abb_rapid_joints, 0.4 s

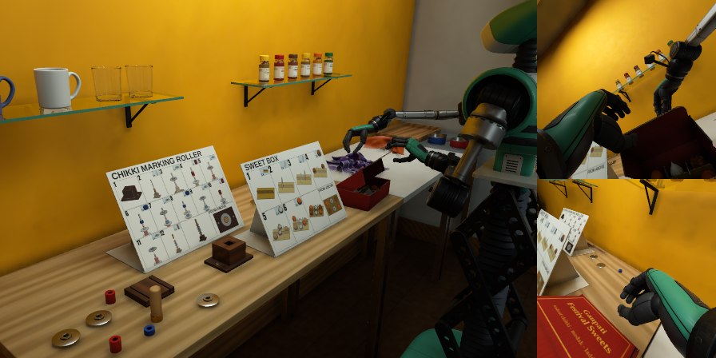R joints 57 37 -65 77 93 -34 -2, 587 -50 183, -4 53 -85, 87 44 24, 10, tips 16 34 124, 21 60 125, 4 58 125, -12 57 122, -28 58 109. L joints 13 27 -74 118 -80 -78 91, 386 -2 219, 89 -1 -46, -46 -7 -89, 40, tips 15 -19 124, 21 -75 125, 4 -74 125, -12 -75 122, -28 -77 110. Torso joints 401. Base. Camera -256 1602 660, 58 -75 -32, -78 -62 3
T_ROB_R: MoveAbsJ [56.5,36.8,-64.7,76.9,93.3,-34.5,-1.7], vmax, fine, tool0;
T_ROB_R: g_MoveTo 10.0;
T_ROB_R: Set_thumb [15.5,34.0,124.1];
T_ROB_R: Set_index [21.0,59.8,125.2];
T_ROB_R: Set_middle [4.2,58.2,125.4];
T_ROB_R: Set_ring [-12.1,56.5,121.7];
T_ROB_R: Set_little [-27.6,58.2,109.0];
T_ROB_L: MoveAbsJ [12.8,26.6,-73.8,118.2,-79.9,-77.8,90.5], vmax, fine, tool0;
T_ROB_L: g_MoveTo 40.0;
T_ROB_L: Set_thumb [14.8,-19.4,124.3];
T_ROB_L: Set_index [20.9,-74.6,125.2];
T_ROB_L: Set_middle [4.2,-74.2,125.2];
T_ROB_L: Set_ring [-12.3,-74.7,121.7];
T_ROB_L: Set_little [-28.1,-76.9,109.5];
Set_torso [401.2];
Set_base [0.0,0.0,0.0];

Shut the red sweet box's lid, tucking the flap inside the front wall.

T_ROB_R: MoveAbsJ [59.1,14.1,-62.7,44.5,100.2,-45.5,-37.2], vmax, fine, tool0;
T_ROB_R: g_MoveTo 0.0;
T_ROB_R: Set_thumb [15.1,39.8,124.1];
T_ROB_R: Set_index [21.0,52.4,125.3];
T_ROB_R: Set_middle [4.2,50.6,125.5];
T_ROB_R: Set_ring [-12.1,51.5,121.7];
T_ROB_R: Set_little [-27.6,53.2,109.0];
T_ROB_L: MoveAbsJ [13.1,26.7,-74.4,118.0,-80.5,-77.1,89.0], vmax, fine, tool0;
T_ROB_L: g_MoveTo 39.6;
T_ROB_L: Set_thumb [14.7,-19.8,124.3];
T_ROB_L: Set_index [20.9,-74.6,125.1];
T_ROB_L: Set_ring [-12.3,-75.3,121.7];
T_ROB_L: Set_little [-28.0,-76.8,109.5];
Set_base [0.1,0.0,0.0];
